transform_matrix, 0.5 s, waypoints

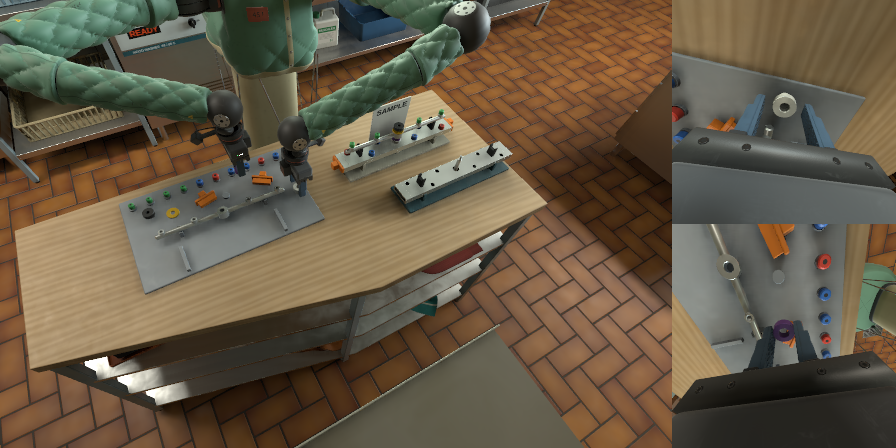R 594 -226 112, 0 0 -100, -99 -16 0, 27. L 650 -73 41, 0 0 -100, 99 15 0, 52. Base. Camera 1357 -246 938, -50 22 -84, 33 94 5
right matrix: 0.159 -0.987 -0.003 0.594 -0.987 -0.159 0.004 -0.226 -0.004 0.002 -1.000 0.112; gripper: 0.027
left matrix: -0.153 0.988 0.000 0.650 0.988 0.153 0.000 -0.073 0.000 0.000 -1.000 0.041; gripper: 0.052
base: 0.000 0.000 0.000

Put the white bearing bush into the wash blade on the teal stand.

right matrix: 0.159 -0.987 -0.003 0.594 -0.987 -0.159 0.005 -0.226 -0.005 0.003 -1.000 0.112; gripper: 0.000
left matrix: -0.153 0.988 0.002 0.650 0.988 0.153 -0.005 -0.072 -0.005 0.002 -1.000 0.041; gripper: 0.021
